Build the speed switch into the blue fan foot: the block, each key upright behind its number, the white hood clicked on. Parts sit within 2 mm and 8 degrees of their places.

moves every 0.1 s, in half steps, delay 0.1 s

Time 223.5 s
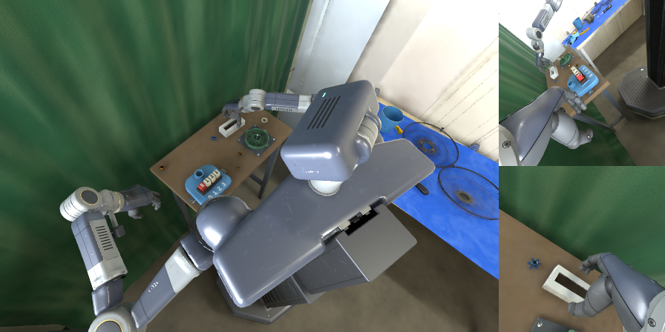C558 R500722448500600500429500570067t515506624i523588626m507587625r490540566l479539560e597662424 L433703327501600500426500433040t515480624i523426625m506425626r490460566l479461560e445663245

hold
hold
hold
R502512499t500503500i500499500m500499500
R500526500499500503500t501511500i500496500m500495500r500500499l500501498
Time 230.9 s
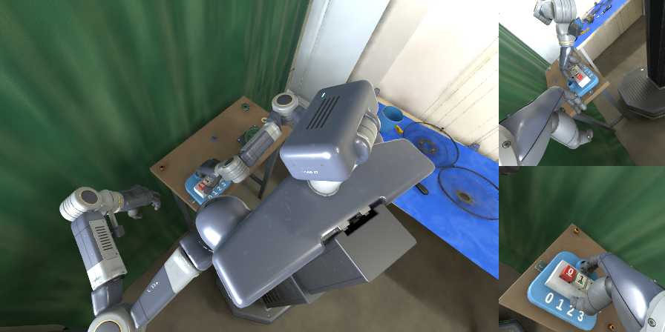C558 R480723367500600499423500563046t515517624i523577625m506577625r490543556l478541551e548663413 L433703327501600500426500433040t515480624i523426625m506425626r490460566l479461560e445663245

Rt500497500i500503500m500503500
R504494500t500497500i500504500m500504500
R504470500t501489499i500510500m500509500r500498504l500500503
R507442500502500499500t500492500i500507500m500506500l500499503e497470506
R524426509t500496500i500503500r500498507l501498506e512462516
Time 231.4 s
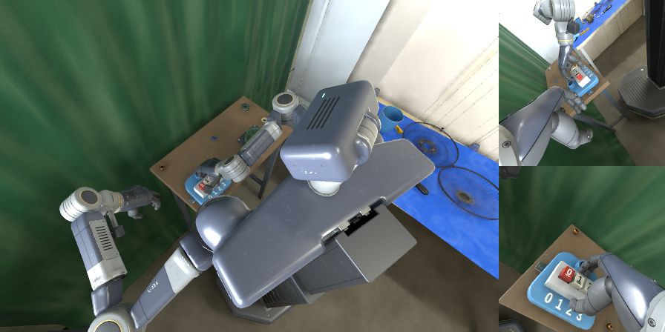C558 R480720367500600499423500563057t515511625i523583626m506583626r490543556l478541551e548662413 L433703327501600500426500433040t515480624i523426625m506425626r490460566l479461560e445663246

R548424519r500500504l500499504e534460527
R570438529r500500503l500500503e557468534
R586452536r500500502l500500502e578476538
R591460537r500500502e586480533
R587464535i501500500r500500502e593486529
